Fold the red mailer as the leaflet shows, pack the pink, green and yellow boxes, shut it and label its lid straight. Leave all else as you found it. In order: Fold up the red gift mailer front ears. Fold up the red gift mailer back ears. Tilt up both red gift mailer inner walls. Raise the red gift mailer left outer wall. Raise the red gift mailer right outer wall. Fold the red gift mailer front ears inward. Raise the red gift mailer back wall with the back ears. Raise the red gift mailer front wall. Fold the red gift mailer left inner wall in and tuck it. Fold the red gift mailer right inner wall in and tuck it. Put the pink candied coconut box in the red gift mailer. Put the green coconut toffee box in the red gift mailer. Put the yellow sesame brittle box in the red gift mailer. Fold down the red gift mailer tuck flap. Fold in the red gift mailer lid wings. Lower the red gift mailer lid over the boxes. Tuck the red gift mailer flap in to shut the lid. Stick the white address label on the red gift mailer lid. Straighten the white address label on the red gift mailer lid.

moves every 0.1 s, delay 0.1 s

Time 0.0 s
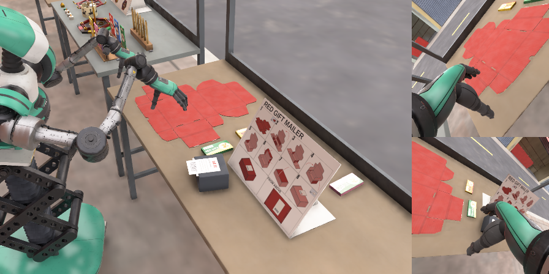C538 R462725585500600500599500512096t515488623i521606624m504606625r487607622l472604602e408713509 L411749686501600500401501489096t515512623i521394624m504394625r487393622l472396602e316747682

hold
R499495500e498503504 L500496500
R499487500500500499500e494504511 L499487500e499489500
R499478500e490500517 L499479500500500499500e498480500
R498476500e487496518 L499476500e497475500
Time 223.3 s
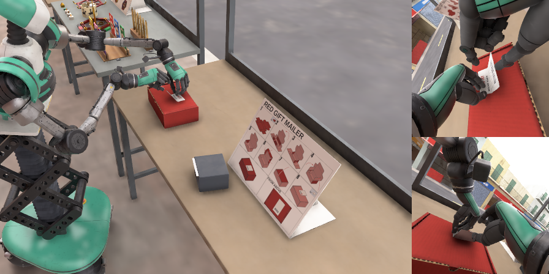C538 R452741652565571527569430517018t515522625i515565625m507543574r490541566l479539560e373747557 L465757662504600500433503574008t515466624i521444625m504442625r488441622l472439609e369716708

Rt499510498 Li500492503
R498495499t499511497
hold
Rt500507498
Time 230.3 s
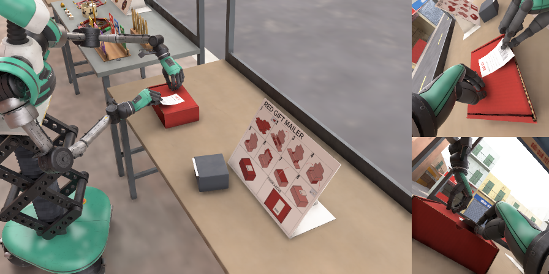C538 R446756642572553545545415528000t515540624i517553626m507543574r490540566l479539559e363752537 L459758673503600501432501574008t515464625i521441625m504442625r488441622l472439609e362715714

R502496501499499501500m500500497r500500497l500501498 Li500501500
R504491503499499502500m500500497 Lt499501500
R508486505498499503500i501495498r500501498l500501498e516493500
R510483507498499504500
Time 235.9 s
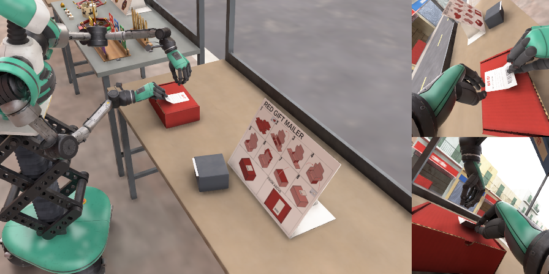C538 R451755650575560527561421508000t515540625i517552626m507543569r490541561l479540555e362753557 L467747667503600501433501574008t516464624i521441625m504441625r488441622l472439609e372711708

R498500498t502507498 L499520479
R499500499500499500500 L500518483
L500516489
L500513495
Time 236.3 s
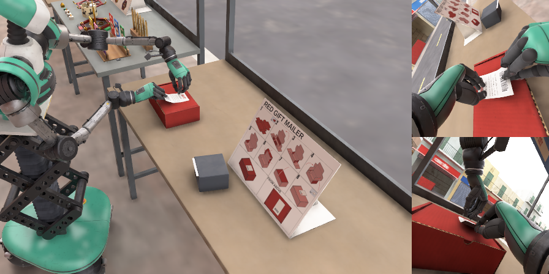C538 R450755649574560529560421510000t515540625i516552626m507543569r490541561l479540555e362753556 L467754659503600501433501574008t516464624i521441625m504441625r488441622l472439609e373715706

L500511498
L500509499
L499508500
L499509500
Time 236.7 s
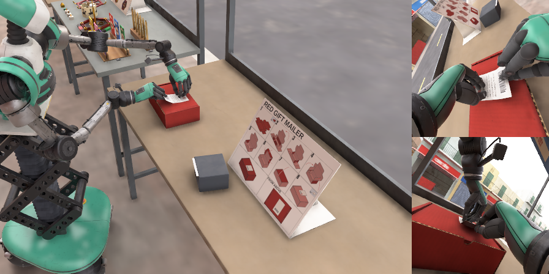C538 R450755649574560529560421510000t515540625i516552626m507543569r490541561l479540555e362753556 L467758658503600501433501574008t515464624i521442625m504441625r488441622l472439609e373716705

hold
Lt501496499i500502499m500502499
Lt501492498i500504499m500503499
Lt501490497i500505498
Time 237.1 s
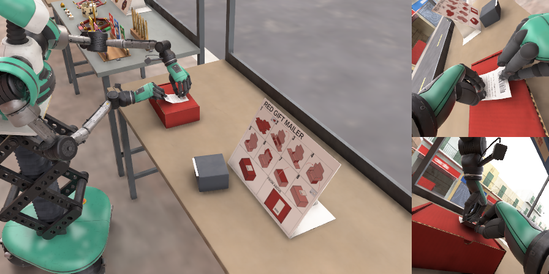C538 R450755649574560529560421510000t515540625i516552626m507543569r490541561l479540555e362753556 L467758659503600501433501574006t515464624i521442625m504442625r488441622l472439609e373716705

Rt501505498i500497499 L500509500t501489497i500505499m500502499
R502500500t500502500i500499500 Lt501493498i500502499
R502499499t500499500i500501500 Lt501498499
R503499500t500498500i500501500 Lt500499500i500499501m500499501
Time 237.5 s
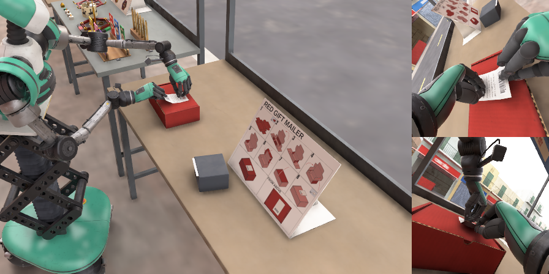C538 R450755649574560529560421510000t515540625i516553626m507543569r490541561l479540555e362753556 L467758658504600501433502574000t515457622i521446623m504445624r488441622l472439609e373717705

R503499500t500500499i500499500 Lt500501501i500499501
R502498500t500499500i500501500 Lm500498501
R500498499t500497500i500503500 Lt500502501i500498501
R499499498t499491500i499508500m500500502r500500502l500500501 Lt500503501
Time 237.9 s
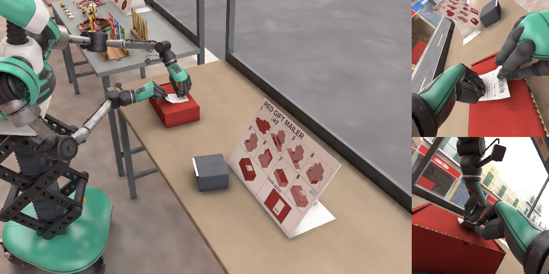C538 R451754649574560529560421510000t516539625i516553626m507543569r490541561l479540555e362753556 L467758658504600501433502574000t515457622i521447624m504445624r488441622l472439609e373717705

R498499498t499487499i498512500m500500503l500500502 Lt500505501i500497501m500498501
R497499498t499487499i499509500m500500502r500499503
R494499498t498490499m500500502r500499503l500500502 Lm500498501
R494500498t500499500m500500502r500500502l500500502 Lt500505502
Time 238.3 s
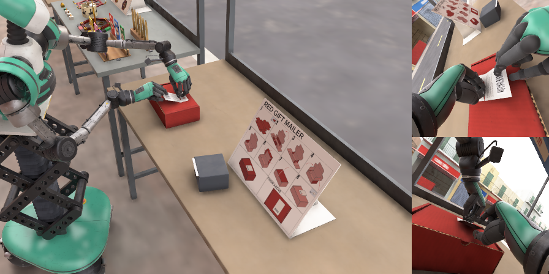C538 R450754648574560529560421510013t515526624i515564626m507543571r491540563l479540557e362753555 L467758658504600501433502574000t515458622i521446623m504444624r488441622l472439609e373717705

R496501499t500504500r500500502 Lt500502501i500498501
R498500499m500500502 Lt500501501m500499501
Rl500499501
Lt500502501
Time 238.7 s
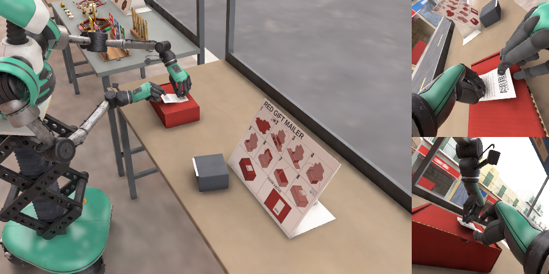C538 R448754647574560529560421510011t515528624i515564626m507543574r491540566l478540559e360754554 L467758658504600501433502574000t515458622i521446624m504444624r488441622l472439609e373717705

Lt500503501
R501501501 Lt500504501i500497501m500498501
hold
R499499496500499501500t500498500i500503499 L500504501t500505502
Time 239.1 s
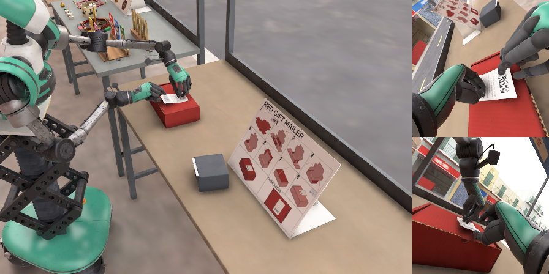C538 R448754647574560529560421510011t515528624i515565626m507543574r491540566l478539559e360754554 L467758658504600501433502574000t515458622i521446624m504444624r488441622l472439609e373717705

R495495488 L501498501
R495491481498499501500t500496500i500504500 L505494502t500504501
R499489479496498502500 L510493504
R504488478495496503500t500496500i499504500 L511497505t500503501i500498501
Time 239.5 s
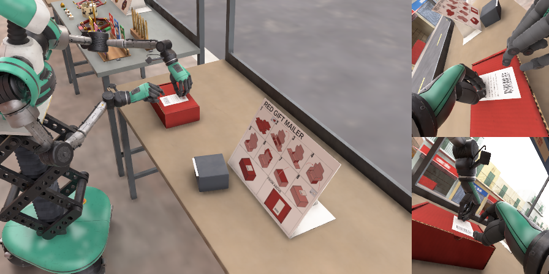C538 R446751642573562529561422512015t515526624i516568625m507543574r491540566l478539559e359755549 L469757659503600501433501574004t515462624i521443625m504442625r488441622l472439609e373716704

R507489479495495503500e513493475 L507506504
R509489479494495504500t500496500i499505500 L503510502
R510489479494495504500i500503500 L501509501
R510490479493494504500t500495500i500505500 L500509501t499500500
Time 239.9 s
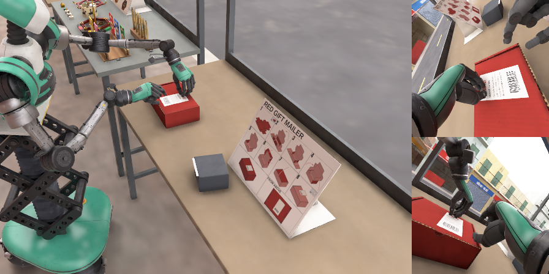C538 R449747633568567529564426522021t515522624i515572625m507543574r491540566l478539559e363753539 L471757660503600501433501574007t516464625i521442625m504442625r488441622l472439609e375716702

R512493479493494504500 L500510501
R514494479493495504500t500495500i500505500 L500506501
R514495480493495504500t500495500i500504500 L499498500
R514496480493494504500t500495500i500505500 L493494497
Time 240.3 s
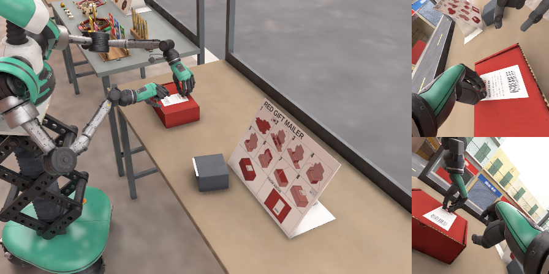C538 R453744625562573527565432534028t515517624i515577625m507543574r491540566l478539559e369747529 L471757660503600501433501574007t516464624i521442625m504442625r488441622l472439609e376716702

R513496480493494504500t500494500i500505500 L483492492
R509496483495495504500 L476495490
R504497491 L476500490e485500514
L482505492
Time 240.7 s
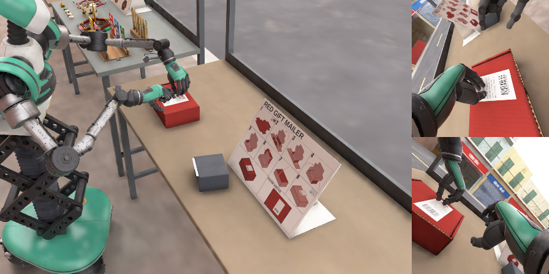C538 R457743617556579525565439545037t515511624i515582625m507543574r491540566l478539559e375739520 L464755657503600502433501574008t515464625i521442626m504442625r488441622l472439609e372716706

L490510495
L496512498
L500509500
L500509500
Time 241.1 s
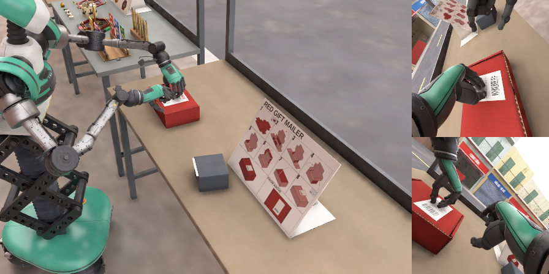C538 R457743617556579525566439545038t515510624i515583625m507543574r491540566l478539559e376739520 L461758655504600501433501574007t515465625i521442625m504442625r488441622l472439609e369717708

hold
L500505500
L499498500t501500500
L493494497
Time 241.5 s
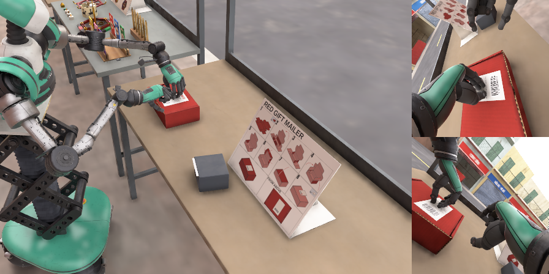C538 R457743617556579525566439545038t515510624i515583625m507543574r491540566l478539559e376739520 L460758655503600501433501574007t514464624i521442625m504442625r488441622l472439609e369717708

L483493492
L479499491
L485508494
L494511497
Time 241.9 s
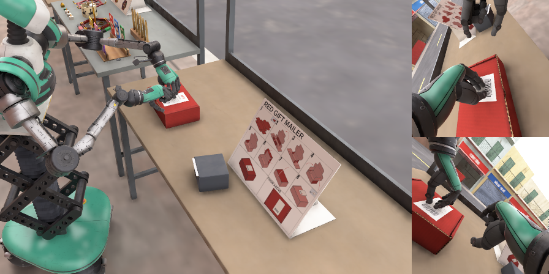C538 R457743617556579526566439545038t515510624i515583625m507543574r491540566l478539559e376739520 L454757653503600502433501574007t515464624i521442626m504442625r488441622l472439609e366717711

L498510498
L499509499
hold
hold
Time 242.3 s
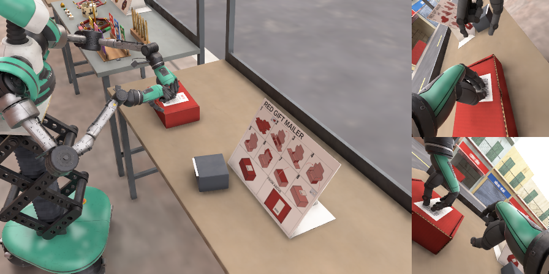C538 R457743617556579526565439545038t515510624i515583625m507543574r491540566l478539559e376739520 L454758652504600501433502574008t514465624i521442625m504442625r488441622l472439609e364717711

hold
hold
hold
R502501501 Li501499500
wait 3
L499499500
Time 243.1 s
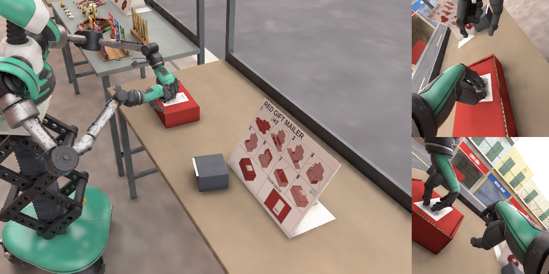C538 R457743617556579526565439545038t515510624i515583625m507543574r491540566l478539559e376739520 L453758652503600501433501574008t514465624i522442625m504442625r488441622l472439609e365717711

L498488501t502503500i500496500m500496500r500497500l500497500
L497475507t502506500i500494500m500495500r500496500l500495500
L494467514t500503500i499497500m500497500r500498500l500497500
L490470522500497499500t499507500i499494500m500494500r500494500l500494500
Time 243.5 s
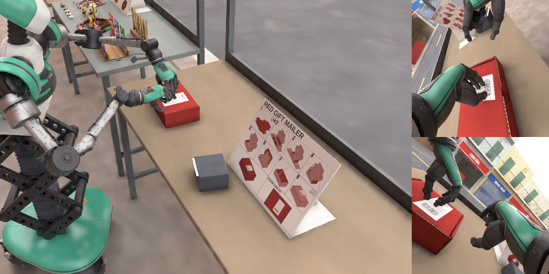C538 R458743617556579525566439545038t515510624i515583625m507543574r491540566l478539559e376739520 L452752654503600501433501574015t516468624i522438625m504439625r488438622l472436609e364716713

L488476527500494498500t499503500i500498500m500497500r500497500l500497500
R500500500 L487485532500491498500t499508500i500493500m500492500r500492500l500492500
L486492535500490497500t500502500i500498500m500498500r500498500l500498500
L485496536501489497500t500507500i500494500m500493500r500493500l500493500
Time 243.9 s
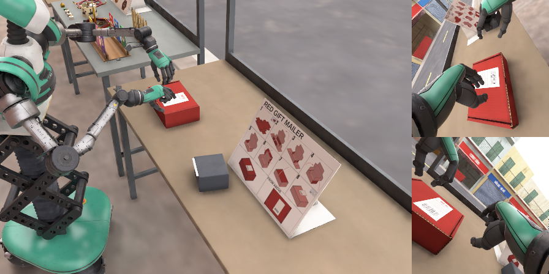C538 R458743617556579526566439545038t515510624i515583625m507543574r491540566l478539559e376739520 L448743666506600502426503568026t515474624i521433625m504433625r488432622l472430609e357711720

L485496536501488497500t500502500i500498500m500498500r500498500l500498500
L485495536500488497500t500507500i500493500m500493500r500493500l501493500
L485495536500489497500t500502500i500498500m500498500r500498500l501498500
L485495536500489497500t500507500i500493500m500493500r500493500l500493500
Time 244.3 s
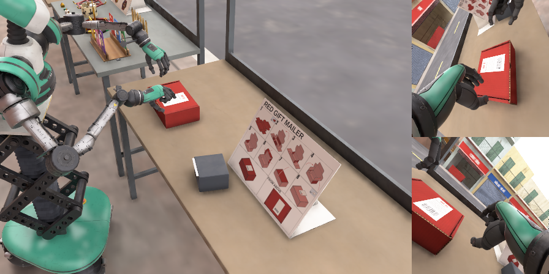C538 R458743617556579526566439545038t515510624i515583625m507543574r491540566l478539559e376739520 L442741681510599504416507555036t515479624i521427625m504427625r488427622l472425609e343704727

L486496534501489498500t500507500i500493500m500493500r500493500l500493500
L491497521501493499500
L497499508i500497500
L500500500500500500500
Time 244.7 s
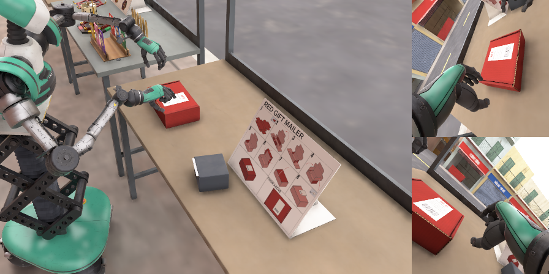C538 R458743617556579526566439545038t515510624i515583625m507543574r491540566l478539559e376739520 L437740692513599506411509544051t515486624i521420625m504420625r488420622l473417609e332694731

hold
L500500500
hold
hold
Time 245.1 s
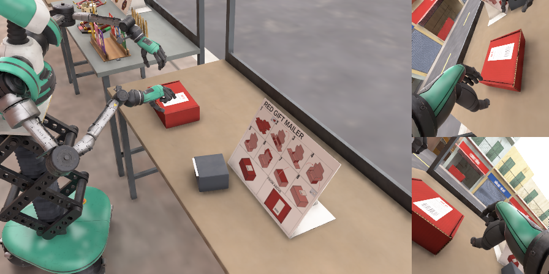C538 R458743617556579525566439545038t515510624i515583625m507543574r491540566l478539559e376739520 L438740692513599506411509544052t515486624i521420625m504420625r488419622l473417609e332694731

hold
hold
hold
hold
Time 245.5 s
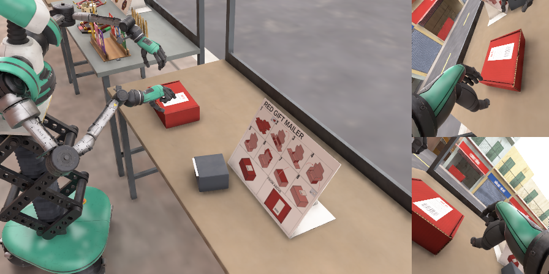C538 R458743617556579525566439545038t515510624i515583625m507543574r491540566l478539559e376739520 L438740692513599506411509544052t515486624i521420625m504420625r488419622l473417609e332694731

hold
hold
hold
hold
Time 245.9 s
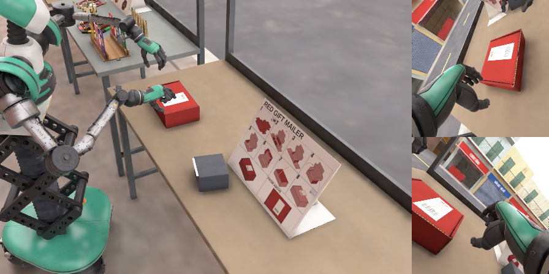C538 R458743617556579525566439545038t515510624i515583625m507543574r491540566l478539559e376739520 L438740692513599506411509544052t515486624i521420625m504420625r488419622l473417609e332694731

done
